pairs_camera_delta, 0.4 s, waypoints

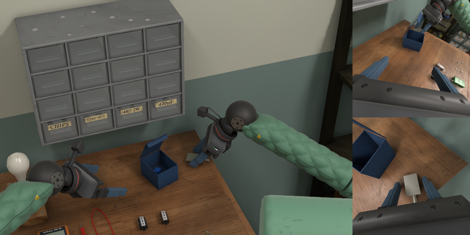R 59 116 1752, -59 57 57, 18 -60 78, 54. L -181 165 1551, 61 10 79, 69 43 -58, 110. Camera 1176, -2 -79 -61

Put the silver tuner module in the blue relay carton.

R: position x=+1 y=-1 z=-1 rotation rx=+0.2 ry=-0.3 rz=-0.4 grip=-40 | L: position x=+0 y=+0 z=+0
